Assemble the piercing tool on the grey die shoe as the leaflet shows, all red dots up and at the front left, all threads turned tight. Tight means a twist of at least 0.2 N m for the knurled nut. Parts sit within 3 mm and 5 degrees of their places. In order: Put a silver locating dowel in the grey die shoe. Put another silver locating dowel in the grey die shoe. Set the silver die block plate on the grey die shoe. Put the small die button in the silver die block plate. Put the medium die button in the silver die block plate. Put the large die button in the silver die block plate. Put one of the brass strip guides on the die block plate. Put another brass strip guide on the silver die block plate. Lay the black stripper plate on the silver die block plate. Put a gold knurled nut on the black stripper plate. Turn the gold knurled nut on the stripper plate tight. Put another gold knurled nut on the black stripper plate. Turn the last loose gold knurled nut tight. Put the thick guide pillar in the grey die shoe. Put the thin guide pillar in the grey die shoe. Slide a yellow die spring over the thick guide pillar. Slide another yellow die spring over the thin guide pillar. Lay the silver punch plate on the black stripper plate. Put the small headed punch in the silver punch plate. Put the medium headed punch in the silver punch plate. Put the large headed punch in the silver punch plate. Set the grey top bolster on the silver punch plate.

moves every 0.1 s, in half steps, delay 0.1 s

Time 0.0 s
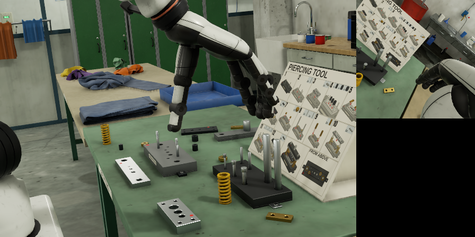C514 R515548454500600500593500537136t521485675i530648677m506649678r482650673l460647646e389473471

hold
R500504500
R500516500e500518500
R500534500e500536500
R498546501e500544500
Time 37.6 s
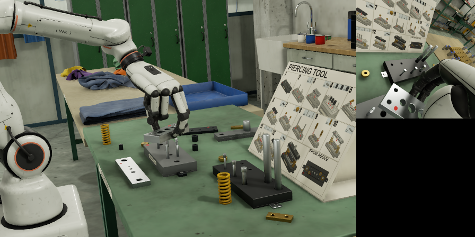C514 R487580557500600499582499443048t522531677i534600678m508600678r485561579l469559572e370498518

R497494539503464501500t502535490m500484495
R497492539502464499500
R497492539503464498500
R497492539504464500500
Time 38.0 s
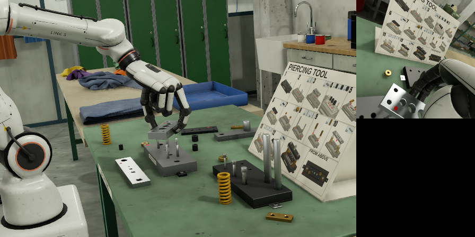C514 R486580566500600498595499468048t521531677i534600678m509600678r485561579l469559572e368499516

R497492539503464501500
R497492539502464499500
R497492539502464499500
R497494539504464500500
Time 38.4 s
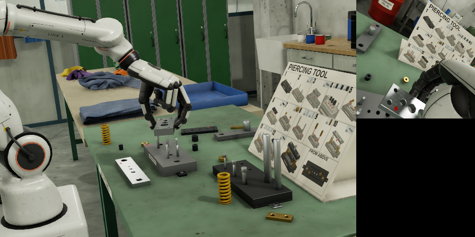C514 R486580575500600498600500496048t521531677i534600678m509600678r485561579l469559572e367499515

R498496536504466500500
R499500533503470501500
R499508526503478501500
R499516514504488500500
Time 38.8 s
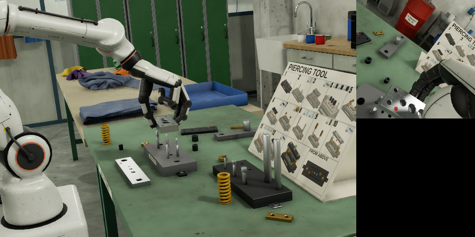C514 R485581583500600498598500522048t521531677i534600678m509600678r485561579l469559572e368499516

R498514504504494500500
hold
hold
hold
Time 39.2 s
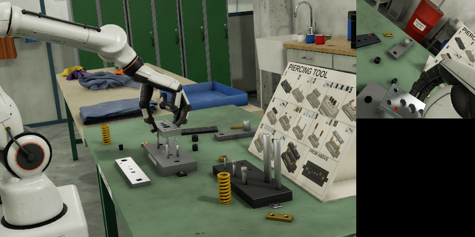C514 R485585586501600499596500529048t521531677i534600678m509600678r485561579l469559572e369498517

R502494499
R502496499
R502500499501502502500
R502504499
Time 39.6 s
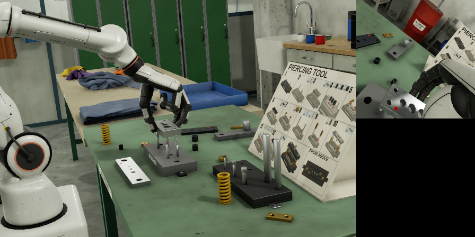C514 R485585586501600500596499528048t521531677i534600678m509600678r485561579l469559572e369498517

R502504499501502502500
R502500499
R499500498
R499502498
